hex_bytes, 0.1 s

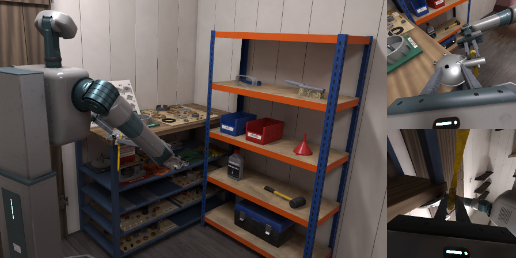R -391 604 1783, -98 -18 -2, 6 -25 -97, 21. L -466 565 1864, 75 65 11, 14 0 -99, 58. Base. Camera 1470, 1 28 96, 100 -4 0

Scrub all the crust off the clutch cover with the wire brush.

7547F97FC800800800FF58008008008008008008CE800800800
